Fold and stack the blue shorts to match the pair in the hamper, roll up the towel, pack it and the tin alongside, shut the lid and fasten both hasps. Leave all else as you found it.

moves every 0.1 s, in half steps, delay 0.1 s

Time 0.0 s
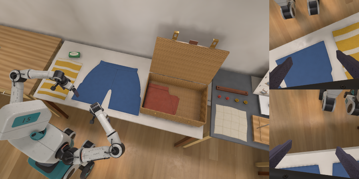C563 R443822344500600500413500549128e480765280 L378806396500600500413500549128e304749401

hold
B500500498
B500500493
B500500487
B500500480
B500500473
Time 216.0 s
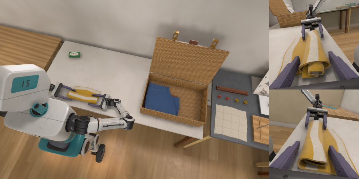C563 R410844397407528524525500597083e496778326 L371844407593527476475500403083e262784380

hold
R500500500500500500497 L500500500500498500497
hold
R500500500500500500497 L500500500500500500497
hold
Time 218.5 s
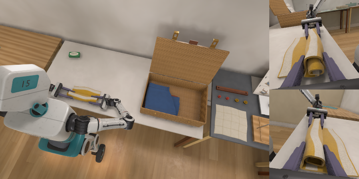C563 R410843397407527524525500597050e496778326 L370844407593527476475500403050e262784380

R500502500500500500497 L500500500500500500497
hold
R500500500500500500497 L500500500500500500497
hold
R502500499499500498497 L500500500500500500497
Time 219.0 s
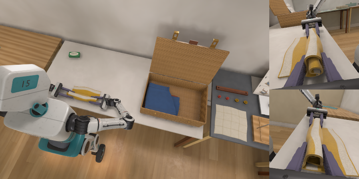C563 R410844397407527524525500597041e496778326 L370844407593527476475500403042e262784380

hold
R500500500500500500497 L500500500500500500497
hold
R500500500500500500497 L500500500501500502497
hold
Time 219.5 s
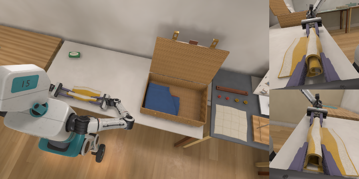C563 R410843397407528524525500597036e496778326 L370844407593527476475500403036e262784380

R500500500500500500497 L500502500500500500497
hold
R500500500500500500497 L500502500500500500497
L500500500
R500502500500500500497 L500500500500500500497e500494506
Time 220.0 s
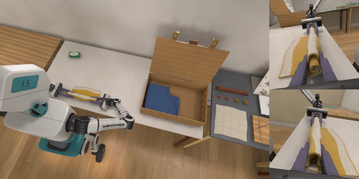C563 R410843396407528524525500597028e496778326 L371844407593527476475500403029e262784380

hold
R501502502500500500497 L500502500500500500497
L500502500
L500502500500500500497
R502502499
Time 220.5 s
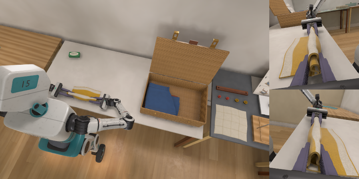C563 R409843396407527524525500597025e496778326 L371843407593527476475500403025e262783381

hold
hold
R501502502499500498497
hold
R502502499500500500500
hold
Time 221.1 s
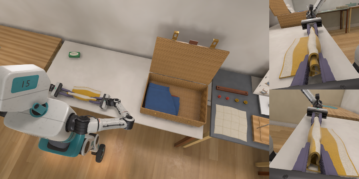C563 R409843397407528524525500597024e496778326 L371843407593527476475500403024e262783381

hold
hold
R499486502496500501500 L500488500497500503500
R497472503492500502500 L502472501493500504500
R497464503490500501497 L504464501490500503497
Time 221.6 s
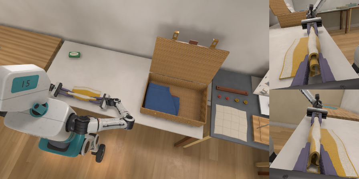C563 R409841397407527524525502597023e496778326 L371842407593528476475498403024e261782381

R497464505488500503500 L505464503488500501500
R502464506482500509500 L503466505480500503500
R502466506473500514500 L502466506470500504500
R502468508467500515500 L502466506464500504500
R500468508465502516500 L502468508463498502497
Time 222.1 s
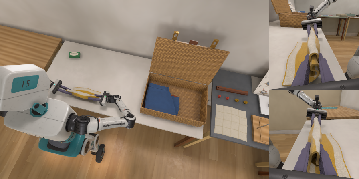C563 R410833398405525520525518595022e498773328 L371833408592526472476482405022e260778384

R500470508467502515500 L505470509463498502500
R502474508467502515497 L503474510464498504497
R503478510467502515500e498494517 L503478510464496504500
R503480510467504515497e498494517 L502482508464496504500
R502482508467504515500 L502482508464496504500
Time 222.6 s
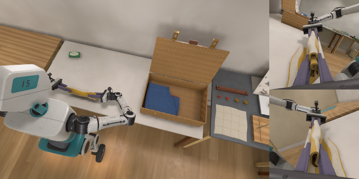C563 R410825401402517514521554582019e498772332 L372825410593516466480446418019e263777387

R502484508467506515500 L503482510464496505497
R502488508466506513500 L502486508464494505500
R502488508464504514500 L502488508464494504500
R503488510467504515500 L502490508464496504500e508498508
R503490510467506515500 L502490508464496504500
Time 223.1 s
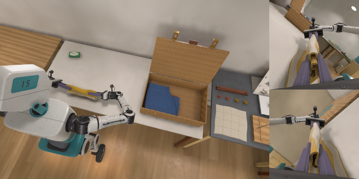C563 R411821403401508515515580558019e497772334 L373821413594508466485420441018e264777389

R502492508466506513500 L503490510464494505500
R502492508468506511497 L502494508467492507500
R502492508468508511500 L502494508467492507500
R502494508468508511500 L502494508467494507500
R502496508468506511500 L503494510467494507500
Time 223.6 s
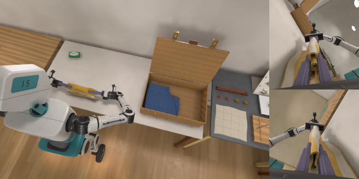C563 R411818405402503519509594533017e497772335 L373819415595503469492406467018e265777390

R503494510468506511500 L503494510467492507500
R503494510467508509500 L502496508467492507500
R504496507467508509500e504488501 L500496508467494509500
R504496507467508509500 L500496508467494509500
R502496508467508509500 L502496508468492511500
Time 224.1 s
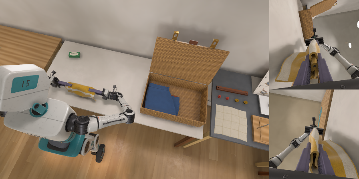C563 R412817407403500525500600499017e497770335 L374817417597500475500400501018e264776390

R504498507467508507500 L503496510468492511500
R505498509467508507500 L501496510468492511500
R505498509467508507500 L500498508468492511500
R504496507467508507500 L500498508468492511500e491482505
R504496507467508507500 L500498508468492511500
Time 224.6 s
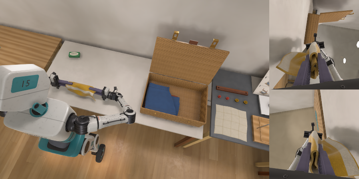C563 R412816410405503532492594468017e499768334 L375816419598503482509406532017e262773389

R504498507467508507500 L501498510468492513500
R504498507466508505500 L500498508468492513500
R503500505466506503500 L500498508469492515500
R503500505466506503500 L498500507469494515500
R504498507466506503500 L498500507469494515500
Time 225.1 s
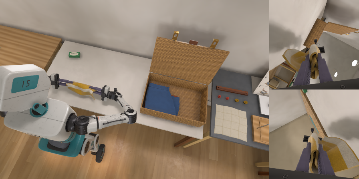C563 R412816411407509536485579440017e500764333 L375815421599510487516421560017e260768391

R504498507466506503500e506472507 L500500506469494515500
R505500505465506501500 L500500506469494517500
R503500503465506501500 L500500506469494517500
R503500503466506503500 L498500507469494515500
R505502503464504504500 L497500505469496515500
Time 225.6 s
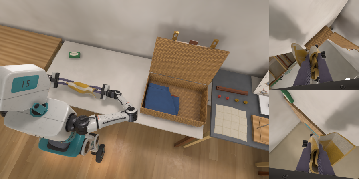C563 R413815413409519536479555419017e502758335 L376815423597519488521446581017e260762393

R505502503463502502500 L497502505469498517500
R503504505465502501500 L499504504469498517500
R503504503465502501500 L499504504469498517500
R505504503465502501500 L499504504469498517497
R502506501465502501500 L497506505469498517500e521468523
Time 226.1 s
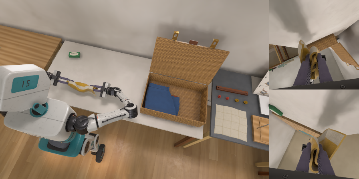C563 R413816414409528531476525406017e501752339 L376816424594528483524475594017e262756397

R502506501465500501500 L497508503469500517500
R505506503467500501500 L499506502473500516500
R502504501479500499500 L499506502484500510500
R502502499494500500500
hold
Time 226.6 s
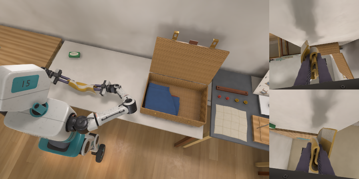C563 R413817415409534523475500403017e499747345 L376817424591534477525499597016e267750402

hold
hold
hold
hold
hold
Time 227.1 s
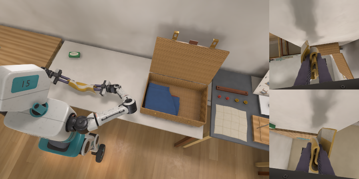C563 R413817415409534523475500403017e499748345 L376817424591534477525500597016e267750402

hold
hold
hold
R504520499499500498500 L498518499501500502500
R504538499499500496500 L498536499
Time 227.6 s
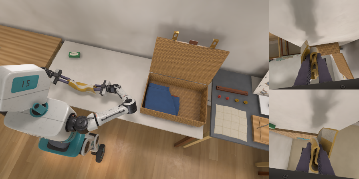C563 R413817415409534524475500403017e499748345 L376818424591534477525500597016e267750402

R502542499 L498542501501500504500
R502538499501500496500 L497538503
R502534499501500496500 L496534501501500504500
R504530499499500496500 L498530499502502506500
R502526493497500497500 L497526495500502506500
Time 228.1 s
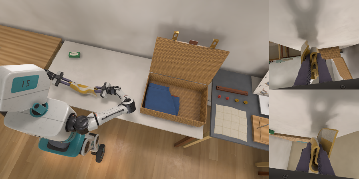C563 R413827415410536523475500403017e497753347 L376827424590536477524500597016e270755403

R501522487495500495500 L494522491497500505500
R497518482493500496500e499494504 L491518484495500505500
R496516476493498498500e499492504 L489516476495500505500
R497516472493498498500e503496495 L489516474497500505500
R496514470493500498500e504498493 L489516474496500507500
